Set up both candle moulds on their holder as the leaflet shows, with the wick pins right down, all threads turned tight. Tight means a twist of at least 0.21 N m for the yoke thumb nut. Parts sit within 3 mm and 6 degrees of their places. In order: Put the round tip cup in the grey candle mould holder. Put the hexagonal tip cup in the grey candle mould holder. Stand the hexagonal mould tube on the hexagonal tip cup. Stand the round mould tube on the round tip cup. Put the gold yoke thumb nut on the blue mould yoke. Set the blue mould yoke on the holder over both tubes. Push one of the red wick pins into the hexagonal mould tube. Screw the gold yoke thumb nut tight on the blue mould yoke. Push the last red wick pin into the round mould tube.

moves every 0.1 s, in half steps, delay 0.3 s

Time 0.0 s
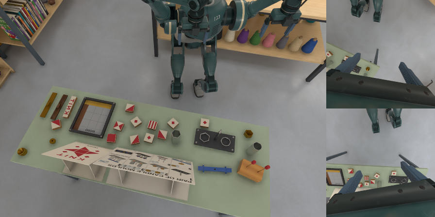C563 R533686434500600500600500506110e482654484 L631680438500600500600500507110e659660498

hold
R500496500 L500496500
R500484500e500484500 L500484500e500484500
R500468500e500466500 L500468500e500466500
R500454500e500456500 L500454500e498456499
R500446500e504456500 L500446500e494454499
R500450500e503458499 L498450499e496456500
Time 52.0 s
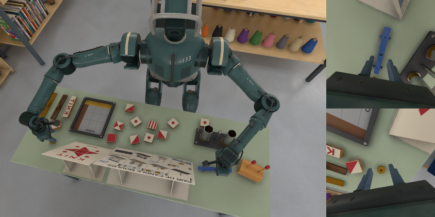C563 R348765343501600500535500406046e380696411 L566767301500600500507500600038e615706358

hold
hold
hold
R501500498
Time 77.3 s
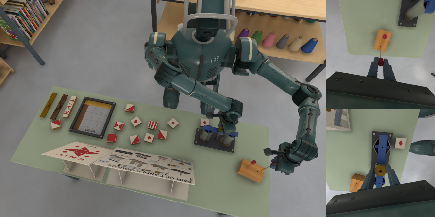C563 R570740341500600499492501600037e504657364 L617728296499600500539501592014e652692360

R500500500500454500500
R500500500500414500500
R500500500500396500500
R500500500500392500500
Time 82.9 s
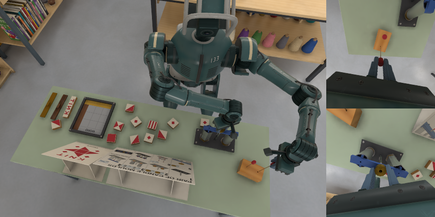C563 R569740341500600500402500478030e498670357 L616728296499600500539501592014e651692360

R500502500502610501500
R500502500502610501500e516472516
R500502500499610502500
R500502500499610502500
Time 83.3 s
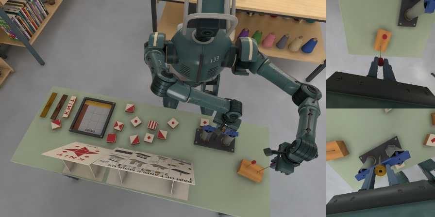C563 R569740341500600500417500555030e499665359 L616728296499600500539501592014e651692360

R500502500502586501500
R500502500502542501500
hold
hold
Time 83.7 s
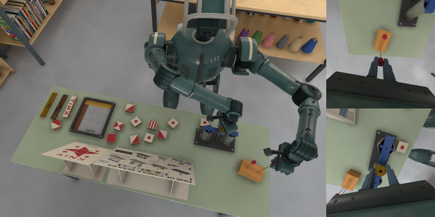C563 R570740341500600499481501598030e503659363 L616728296499600500539501592014e651692360

R500502500500500500510
R500502500500500500508
hold
hold
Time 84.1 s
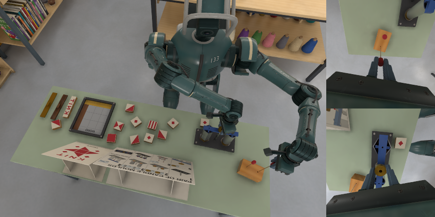C563 R570740341500600500491500600032e504658364 L616728296499600500539501592014e651692360

R500500500500492500500
R500500500500454500500
R498500499500414500500
R500498500500394500500
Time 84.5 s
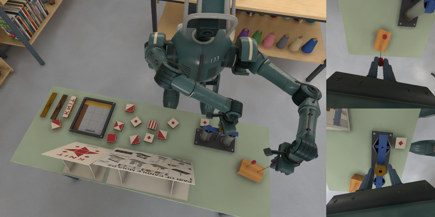C563 R570740341500600500491500600038e504658364 L616728296499600500539501592014e651692360

R500500500500390500500
R500500500500390500500
R500500500500390500500
R500500500500392500500
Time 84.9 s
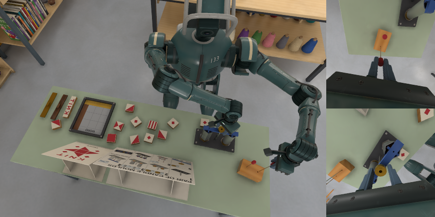C563 R570740341500600500435500576038e501662361 L616728296499600500539501592014e651692360

R500500500500390500500
R500500500500390500500
R500500500500392500500
R500500500500390500500
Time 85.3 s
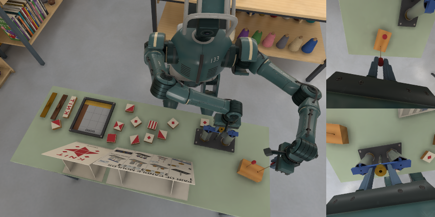C563 R569740341500600500400500506038e499667358 L616728296499600500539501592014e651692360

R500500500501390498500
R500500500501390498500
R500500500500392500500
R500500500500392500500
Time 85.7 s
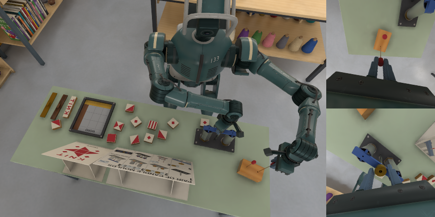C563 R569740341500600500427500432038e497672356 L616728296499600500539501592014e651692360

R502500501500390500500e499510497
R500500500500390500500
R500500500500390500500
R500500500500390500500
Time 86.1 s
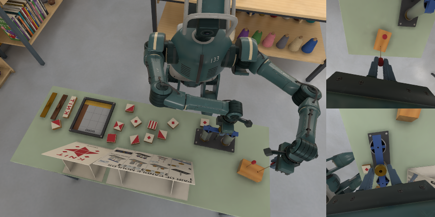C563 R569740341500600500498500400038e497677355 L616728296499600500539501592014e651692360

R500500500500390500500
R500500500500390500500
R500500500501390498500
R500500500500390500500
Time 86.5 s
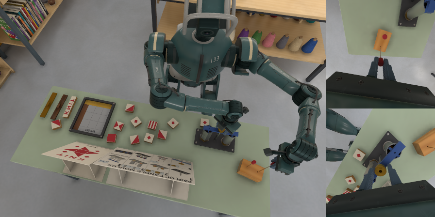C563 R569740341499600500571501429038e496679354 L616728296499600500539501592014e652691360

R500500500500390500500
R500500500500390500500
R498500499500398500500
R500500500500436500500
